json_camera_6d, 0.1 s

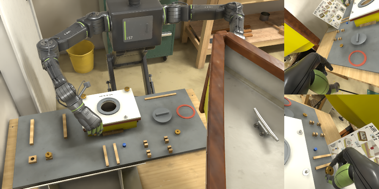R -204 161 1205, -1 72 70, 86 36 -36, 10, tips 15 30 124, 15 64 125, 7 45 62, -10 43 56, -22 42 51. L 360 -52 1348, -1 72 70, 54 -58 61, 22, tips 15 -21 124, 15 -73 125, 7 -43 74, -10 -40 66, -21 -39 60. Base. Camera 1095, 1 -71 -70
{"right": {"position": [-0.204, 0.161, 1.205], "rotation": [0.515, -0.593, 0.619, 0.857, 0.365, -0.363], "gripper": 0.010, "thumb": [0.015, 0.030, 0.124], "index": [0.015, 0.064, 0.125], "middle": [0.007, 0.045, 0.062], "ring": [-0.010, 0.043, 0.056], "little": [-0.022, 0.042, 0.051]}, "left": {"position": [0.360, -0.052, 1.348], "rotation": [-0.844, -0.379, 0.381, 0.537, -0.583, 0.610], "gripper": 0.022, "thumb": [0.015, -0.021, 0.124], "index": [0.015, -0.073, 0.125], "middle": [0.007, -0.043, 0.074], "ring": [-0.010, -0.040, 0.066], "little": [-0.021, -0.039, 0.060]}, "base": [0.000, 0.000, 0.000]}

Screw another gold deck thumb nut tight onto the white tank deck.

{"right": {"position": [-0.202, 0.130, 1.204], "rotation": [0.242, -0.674, 0.698, 0.970, 0.175, -0.167], "gripper": 0.000, "thumb": [0.017, 0.047, 0.119], "index": [0.018, 0.047, 0.120], "middle": [0.006, 0.045, 0.062], "ring": [-0.010, 0.043, 0.055], "little": [-0.021, 0.042, 0.050]}, "left": {"position": [0.360, -0.052, 1.348], "rotation": [-0.844, -0.380, 0.380, 0.537, -0.583, 0.610], "gripper": 0.022, "thumb": [0.015, -0.020, 0.124], "index": [0.015, -0.073, 0.125], "middle": [0.007, -0.043, 0.074], "ring": [-0.010, -0.041, 0.065], "little": [-0.021, -0.039, 0.060]}, "base": [0.000, 0.000, 0.000]}
